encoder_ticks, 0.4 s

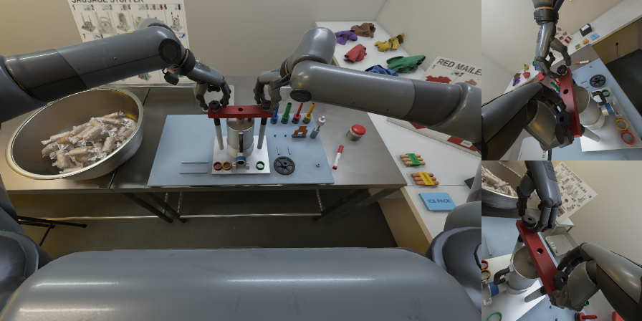R joints 65 67 -64 122 63 -59 44, 568 -87 270, -2 0 -100, 86 51 -1, 42, tips 16 17 123, 26 75 125, 6 77 124, -13 40 64. L joints 73 66 -67 109 101 -54 -14, 569 82 271, -1 2 -100, -35 94 2, 42, tips 17 -17 123, 26 -77 125, 6 -75 124, -13 -40 64. Torso joints 774. Base. Head 0 58. Camera 118 -1 654, 52 0 -85, -1 -100 0
2787,2814,1321,3435,2759,1372,2547,42,16,17,123,26,75,125,6,77,124,-13,40,64,2883,2800,1286,3290,3194,1438,1888,42,17,-17,123,26,-77,125,6,-75,124,-13,-40,64,774,0,0,2048,2043,2713

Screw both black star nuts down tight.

2832,2783,1357,3264,3218,1385,1805,43,17,17,123,26,76,125,6,77,124,-13,40,66,2824,2808,1277,3438,2724,1367,2632,42,17,-17,123,26,-77,124,6,-76,124,-13,-40,66,773,0,0,2048,2043,2713
